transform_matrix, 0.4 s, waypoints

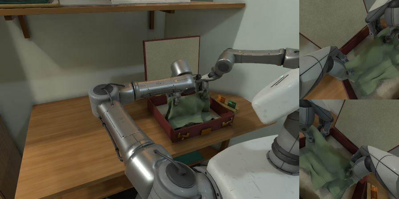R 657 -174 138, -13 1 -99, 95 30 -12, 3, tips 18 45 132, 20 64 136, 6 64 135, -12 59 131. L 638 -15 138, -12 -3 -99, -99 6 12, 4, tips 17 -42 134, 21 -63 136, 7 -61 135, -11 -60 130. Base. Camera -123 355 659, 82 -25 -52, -28 -96 1
right matrix: -0.294 0.947 -0.128 0.657 0.955 0.298 0.006 -0.174 0.044 -0.120 -0.992 0.138; gripper: 0.003; thumb: 0.018 0.045 0.132; index: 0.020 0.064 0.136; middle: 0.006 0.064 0.135; ring: -0.012 0.059 0.131
left matrix: -0.053 -0.992 -0.118 0.638 -0.998 0.057 -0.032 -0.015 0.038 0.116 -0.992 0.138; gripper: 0.004; thumb: 0.017 -0.042 0.134; index: 0.021 -0.063 0.136; middle: 0.007 -0.061 0.135; ring: -0.011 -0.060 0.130
base: 0.000 0.000 0.000

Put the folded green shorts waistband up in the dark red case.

right matrix: -0.277 0.947 -0.161 0.717 0.960 0.281 -0.002 -0.169 0.043 -0.155 -0.987 0.085; gripper: 0.000; thumb: 0.022 0.078 0.114; index: 0.021 0.040 0.125; middle: 0.006 0.051 0.129; ring: -0.011 0.055 0.129
left matrix: -0.059 -0.985 -0.160 0.699 -0.998 0.064 -0.029 -0.008 0.039 0.157 -0.987 0.087; gripper: 0.000; thumb: 0.022 -0.080 0.113; index: 0.021 -0.039 0.125; middle: 0.006 -0.049 0.129; ring: -0.011 -0.057 0.129
